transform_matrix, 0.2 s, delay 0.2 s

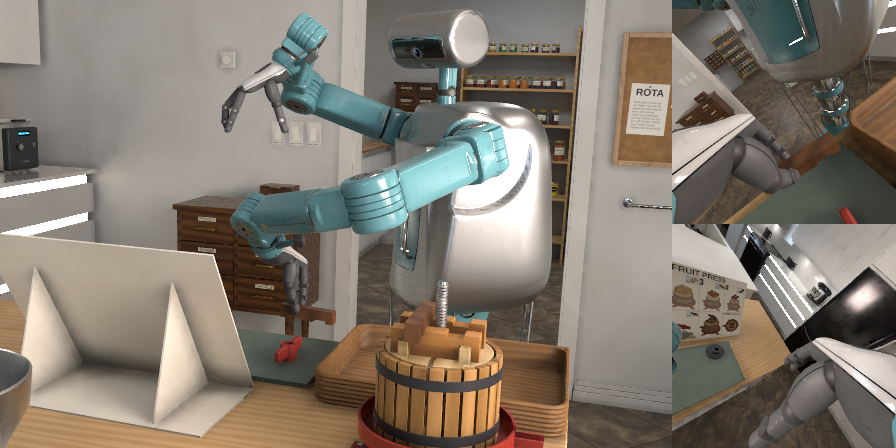R 457 -4 423, 0 0 -100, 100 0 0, 96, tips 15 -12 123, 21 106 124, 4 106 125. L 376 149 82, -15 8 -99, 47 88 0, 5, tips 15 -33 124, 15 -62 126, 7 -44 64. Base. Camera 518 1595 506, -14 -97 -18, -99 14 3
right matrix: 0.000 1.000 0.005 0.457 1.000 0.000 0.000 -0.004 0.000 0.005 -1.000 0.423; gripper: 0.096; thumb: 0.015 -0.012 0.123; index: 0.021 0.106 0.124; middle: 0.004 0.106 0.125
left matrix: -0.869 0.471 -0.152 0.376 0.465 0.882 0.081 0.149 0.172 0.000 -0.985 0.082; gripper: 0.005; thumb: 0.015 -0.033 0.124; index: 0.015 -0.062 0.126; middle: 0.007 -0.044 0.064
base: 0.000 0.000 0.000

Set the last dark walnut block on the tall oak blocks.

right matrix: 0.000 1.000 0.007 0.457 1.000 0.000 0.000 -0.004 0.000 0.007 -1.000 0.423
left matrix: -0.868 0.472 -0.154 0.376 0.465 0.882 0.081 0.150 0.174 -0.001 -0.985 0.092; gripper: 0.000; thumb: 0.016 -0.047 0.120; index: 0.017 -0.048 0.121; middle: 0.007 -0.045 0.062
